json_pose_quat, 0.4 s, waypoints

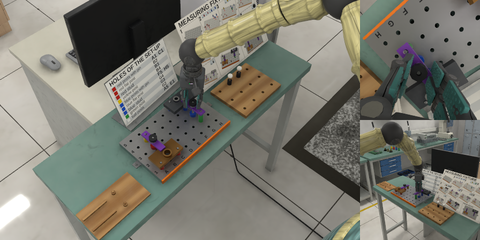R 823 -333 106, 0 0 -100, 80 60 0, 34. Camera 166 344 1212, 45 -42 -79, -71 -71 -3
{"arm": {"position": [0.823, -0.333, 0.106], "rotation": [0.001, -0.445, -0.896, -0.002], "gripper": 0.034}}

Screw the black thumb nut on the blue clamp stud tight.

{"arm": {"position": [0.823, -0.332, 0.105], "rotation": [0.001, -0.408, -0.913, -0.003], "gripper": 0.000}}
